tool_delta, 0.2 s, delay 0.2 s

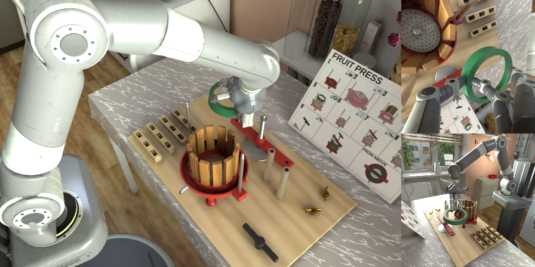R 83 689 678, -8 91 41, -19 -42 89, 10, tips 0 -18 174, 30 95 177, 0 15 178, -30 98 175. Camera 899, -4 76 65, 100 5 0

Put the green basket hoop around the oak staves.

R523438412500505490490t500523490i500500500m500460476r500497501
